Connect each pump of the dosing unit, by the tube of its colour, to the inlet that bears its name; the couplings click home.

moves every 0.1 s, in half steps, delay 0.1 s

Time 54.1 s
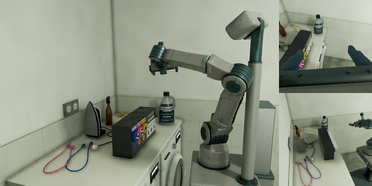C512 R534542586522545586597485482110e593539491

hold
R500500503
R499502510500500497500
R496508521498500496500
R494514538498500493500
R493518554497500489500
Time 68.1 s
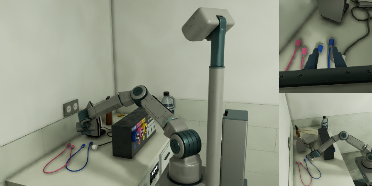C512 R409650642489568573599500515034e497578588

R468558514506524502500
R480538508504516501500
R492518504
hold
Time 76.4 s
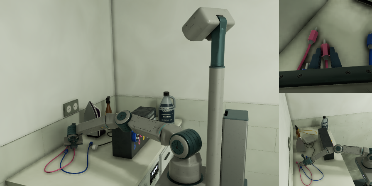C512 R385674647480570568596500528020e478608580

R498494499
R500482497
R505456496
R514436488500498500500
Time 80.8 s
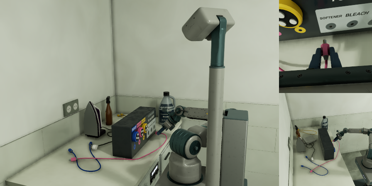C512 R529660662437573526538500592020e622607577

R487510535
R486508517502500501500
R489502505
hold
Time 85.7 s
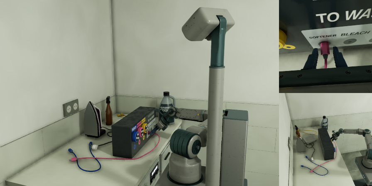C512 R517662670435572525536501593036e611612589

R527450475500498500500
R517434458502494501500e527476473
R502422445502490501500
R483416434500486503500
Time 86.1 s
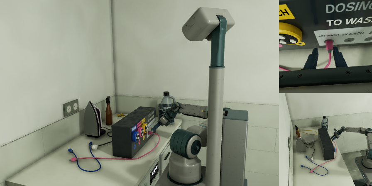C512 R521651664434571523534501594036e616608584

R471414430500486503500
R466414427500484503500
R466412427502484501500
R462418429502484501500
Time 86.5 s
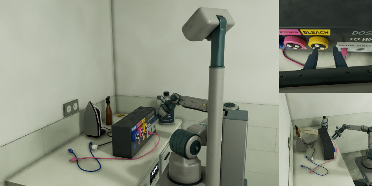C512 R515634651431570517524500597036e619600579

R453426432499486502500
R435444439499488502500
R419460445500490500500
R404476449500492500500
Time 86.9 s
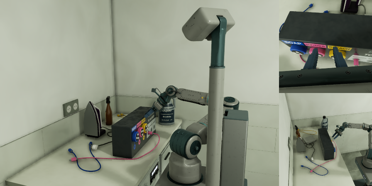C512 R505620638429569511515500599036e617591578

R396486453500492500500
R392492455499494502500
R392492455499494502500
R393490453500494500500
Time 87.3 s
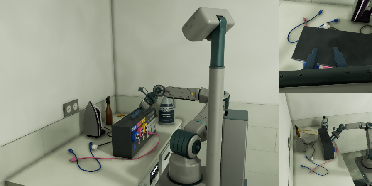C512 R484617628429570508511500599036e607583585

R393490453500494500500
R392490455500494500500
R392490455500494500500
R392490455500494500500
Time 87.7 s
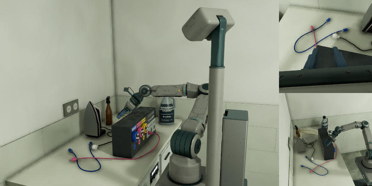C512 R462615619429570505507500600036e591575592

R392492455500494500500
R395498457500494500500
R403508460
R414532466501500498500
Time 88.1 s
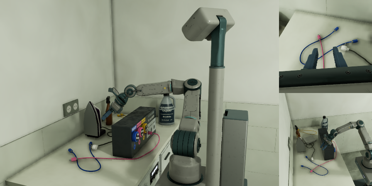C512 R440614611429570502502500600036e572569596

R427556472500502497500
R437580477500506497500
R444596482500508497500
R450602481500508497500e416494497
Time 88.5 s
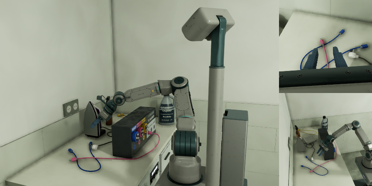C512 R426627606430572504505500600036e555566598

R450604481499508494500e410498495
R448604483499510494500e404500490
R448600483501510496500
R453594483500508497500
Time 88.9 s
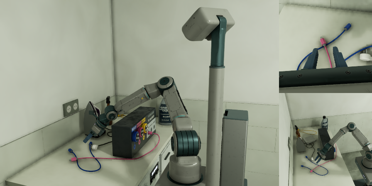C512 R416645603433573507510500599036e536565597

R459584485500506497500
R470562491500506497500
R480540493
R491516499
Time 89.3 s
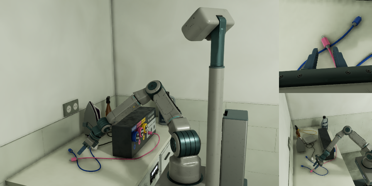C512 R407663600434575510515500599036e521570596

hold
hold
hold
R493506500500498497500e493506500
R483512503501494496500e481512499
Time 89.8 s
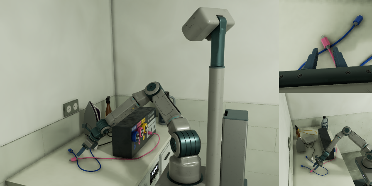C512 R407664600435575511516499599036e519572597

R469522505499490494500
R459528505499488494500
R464536506499490494500
R472536502500492497500
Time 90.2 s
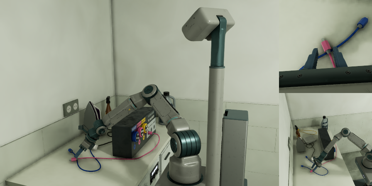C512 R402667600436577507511500599036e515578597

R482530502
R490524500
R497518500
R497516500501500498464
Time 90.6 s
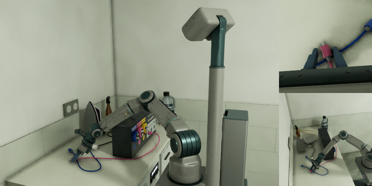C512 R397674601438578504506500600036e511585599

hold
hold
hold
R499514492
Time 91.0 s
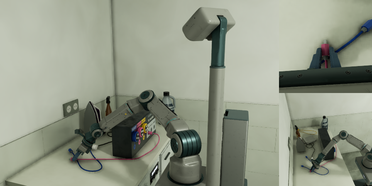C512 R397674602438578506507498600018e510584598

hold
hold
R499494492
R499468492
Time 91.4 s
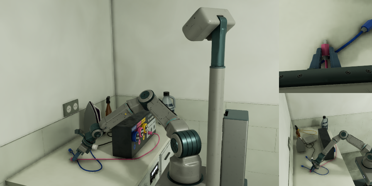C512 R397674602438578506507498600018e510584598

R498432496497500500500
R503408502
R503410502
R500428503
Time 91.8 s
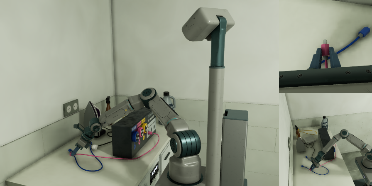C512 R397663600438578504506499600018e513580598

R499458502
hold
hold
R500500500
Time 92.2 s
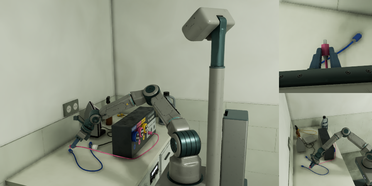C512 R397653601438578504506500600018e516576597

R500500497
hold
hold
hold
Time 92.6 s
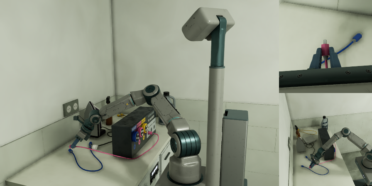C512 R397653601438578504506499600018e516576597

R502496501
R512486501
R526466501500504500500
R547444499500506500500e551456494
R566428493499506502500e572446492
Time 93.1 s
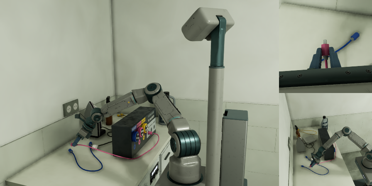C512 R400649601438578505508499600018e519574597

R585426484499506502500e588438487
R596430475500506503500e595428474
R603442463500506503500e598426462
R607460454499506502500e595428453
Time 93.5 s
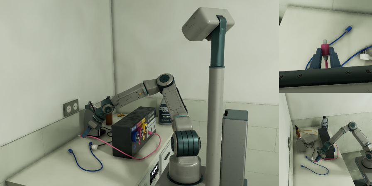C512 R417634597437577509513499599018e535561594

R607478446499506502500e587432444
R603494446
R592506447500504500500
R573514456e539450439
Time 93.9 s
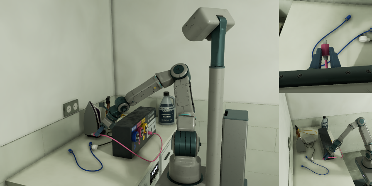C512 R436630588436576511516500599018e553546582

R553514467e524466453
R531510480497502500500e514482473
R516506492e505490486
Re501498498
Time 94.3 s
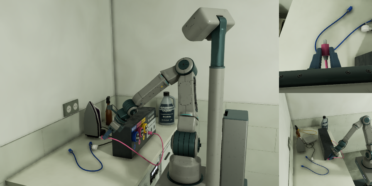C512 R448632581436576512518500598018e558538572

hold
hold
hold
R510500500501498498500
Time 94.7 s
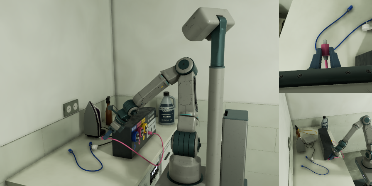C512 R448632581436576512518501598018e558538572

R526502499501496498500
R553504498500494497500
R573508498501490496500
R593512500500490493500
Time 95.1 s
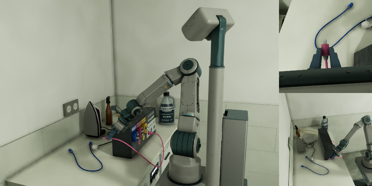C512 R455633581437577510515500599018e564539572

R603516504500490490500
R606522510499494487500
R605528518499498484500
R600534529499502484500
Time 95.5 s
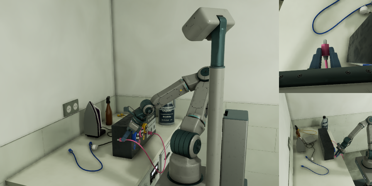C512 R476637582442581506509499600018e587550575

R596536537499506484500
R589538551499510487500
R579538561500512493500
R570540574501514498500
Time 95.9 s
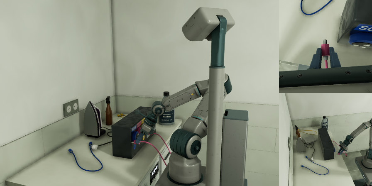C512 R493643588449586507513499599018e603559571

R562540581502516504500
R555538588504516508500
R547536593505518511500
R536536594505518513500
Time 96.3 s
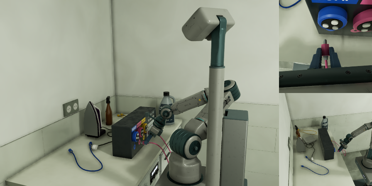C512 R507652606448584514524499597018e613567569

R525536589505516513500e521554515
R511532574503512512500e509548521
R501526557501510508500e501534523
R495516538502508504500e493516520
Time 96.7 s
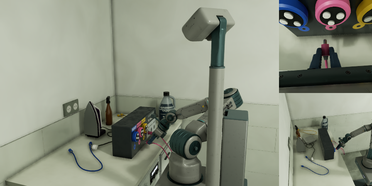C512 R511659621443579521533499594018e617578571

R494510523e492508514
R496504509502502501500e494502508
Re499500502
hold
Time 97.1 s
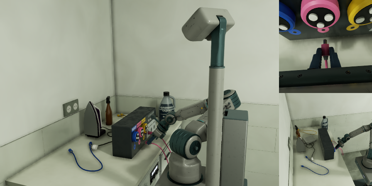C512 R511661627442578524536499593018e616581574

hold
hold
hold
hold
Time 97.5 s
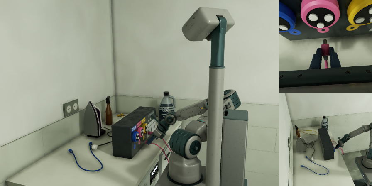C512 R511661627442578524536499593018e616581574

hold
hold
hold
R493500503
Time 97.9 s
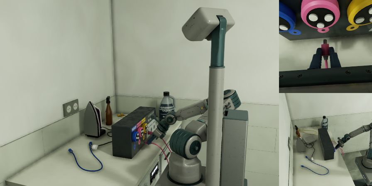C512 R511661627442578524536499593018e616581574

R485502504
R475502507498500499500
R470502508497498500500
R470500508
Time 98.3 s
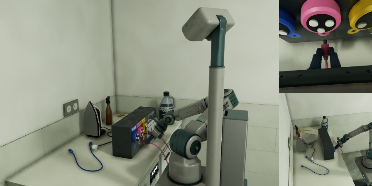C512 R507662628442578523536499593018e614580577

R475500507
R480500508
R484500506
R487498505
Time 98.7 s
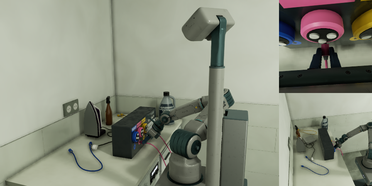C512 R502662630441578522535500594018e610581581

R488498503500500500500
R489500505
hold
R493500503
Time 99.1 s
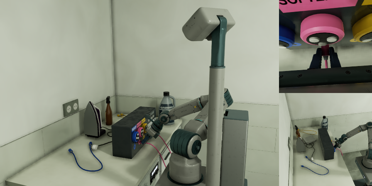C512 R502662630442579522536500593018e608580582

R493500503
hold
R487500505
R476504510502500504500
R470506511
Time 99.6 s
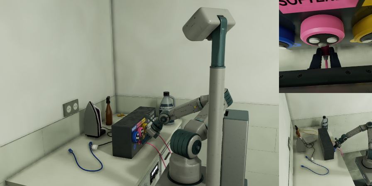C512 R501662630442579522536500593018e608580582

R467506511501500506500
R467506511
hold
hold
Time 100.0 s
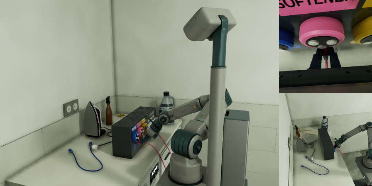C512 R500662630442578522536501593018e607580584

hold
hold
hold
R478504507
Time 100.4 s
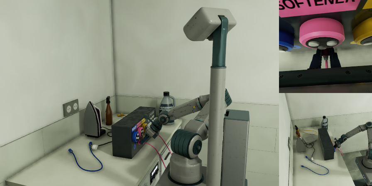C512 R500662630442578522536500593018e606580584

R489500502502498501500
R496498499
R500496497500498500500
R501496498
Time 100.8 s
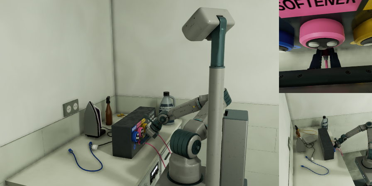C512 R500662631442578522536500593018e607579583

R500496497
R500496497502500501500
R501496498
hold
